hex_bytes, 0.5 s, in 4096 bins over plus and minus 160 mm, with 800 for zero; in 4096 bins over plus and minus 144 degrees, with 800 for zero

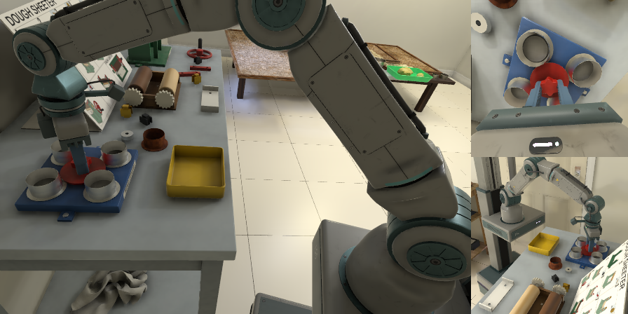R -270 389 440, -1 100 0, 54 1 -84, 30. Base. Camera 438, 7 61 79, 99 -11 0

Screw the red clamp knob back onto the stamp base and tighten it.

7F57FE80F804801B72D03800800800
